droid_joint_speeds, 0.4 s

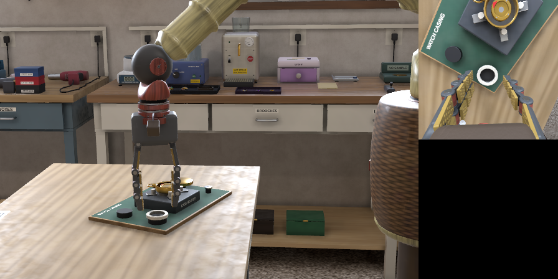R joints -50 53 18 58 1 51 107, 520 580 64, -1 0 -100, -85 -53 0, 58. Torso joints 303. Camera -165 1702 492, 44 -87 -23, -90 -44 -2

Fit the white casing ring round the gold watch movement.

[0.01, 0.03, 0.01, -0.01, 0.00, -0.02, -0.01, 0.56, 0.000]
